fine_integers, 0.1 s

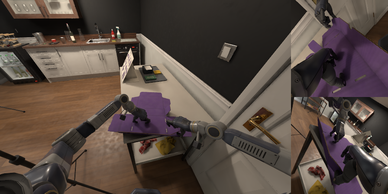R 450 -147 49, 18 23 -96, 59 76 29, 32, tips 16 14 108, 16 79 109, 6 44 74, -10 40 66, -21 39 59. L 522 54 1, 1 -1 -100, 3 100 -1, 32, tips 16 -15 108, 16 -79 109, 6 -43 74, -10 -40 66, -21 -39 59. Base. Head 3 40. Camera 114 4 591, 76 4 -64, 5 -100 0
44973,-14740,4900,9771,28504,4215,3227,1603,1387,10817,1561,7860,10899,636,4366,7394,-977,4000,6568,-2139,3917,5928,52177,5384,74,521,31286,-85,3165,1564,-1469,10812,1551,-7935,10881,613,-4333,7389,-1002,-3988,6590,-2131,-3919,5924,0,0,0,504,7007

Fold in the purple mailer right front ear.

47310,-12691,5519,8401,29462,3195,3246,1532,1374,10820,1551,7885,10902,638,4368,7406,-979,4002,6574,-2115,3919,5939,52014,5421,-1315,619,31392,-84,3329,1567,-1428,11144,1446,-8119,11026,614,-4331,7327,-1007,-3993,6508,-2091,-3922,5919,3,-5,2,486,7007
